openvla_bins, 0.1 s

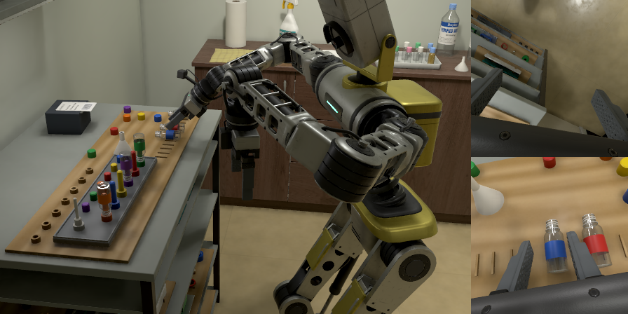R -197 -108 1709, -71 58 39, 8 -49 87, 43. L 13 46 1134, -1 89 45, 18 44 -88, 110. Base. Camera 1607, 1 -90 -45

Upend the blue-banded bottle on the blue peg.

128 128 128 126 130 129 99 128 128 128 128 128 128 255 128 128 128
